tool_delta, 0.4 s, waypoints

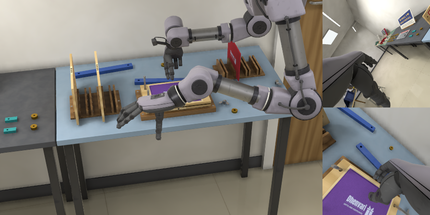R 5 1178 1831, 7 88 -47, -14 47 87, 38, tips 15 20 124, 23 73 126, 5 73 125, -11 40 66, -27 38 59. L -90 954 1205, -39 89 -25, 92 36 -15, 96, tips 15 12 123, 26 -105 124, 5 -106 125, -16 -106 122, -40 -102 103. Base. Camera 1264, -2 59 81, 100 3 0

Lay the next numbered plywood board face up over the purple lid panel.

R507499490500499497498t500502500i500498500m500498500r500500500l500500500 L500500500
